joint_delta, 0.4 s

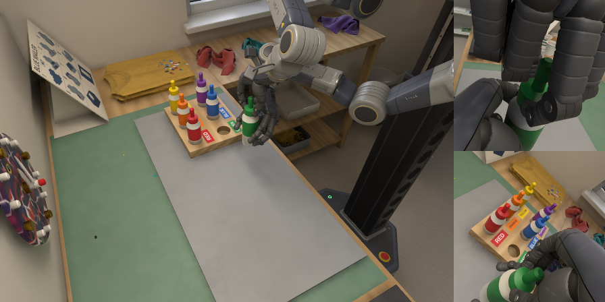R joints 10 109 -105 85 92 -110 150, 471 -109 253, 0 0 -100, 16 -99 0, 23, tips 22 29 124, 23 69 125, 5 64 124, -10 43 56, -22 42 51. L joints -67 53 14 46 -74 -109 154, 490 -107 177, 77 12 -63, 11 -99 -6, 60, tips 15 -11 124, 24 -84 126, 6 -89 124, -10 -41 63, -22 -39 57. Torso joints 630. Base. Camera 804 423 731, -31 -63 -71, -89 45 -1

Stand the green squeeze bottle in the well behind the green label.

R510512505516479518446486t496521493i499485495m500492496r500500500l500500500 L468487524527480487495498t500500500i500500500m500504501r500500502l500500502 B500500500
